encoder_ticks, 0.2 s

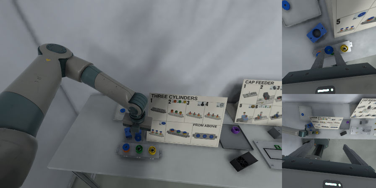R joints 145 29 -100 78 -44 116 -124, 487 -190 704, 0 0 -100, 0 -100 0, 128. L joints 96 27 -117 126 78 -68 100, 448 102 108, 1 0 -100, -1 -100 0, 38. Torso joints 826. Base. Camera 138 17 699, 73 16 -66, 22 -98 0
3701,2378,909,2940,1542,3363,634,128,3135,2359,713,3487,2935,1280,3184,38,826,0,0,2048

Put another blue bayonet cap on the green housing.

3699,2380,910,2945,1541,3359,636,128,3091,2332,698,3503,2878,1282,3240,26,829,0,0,2048
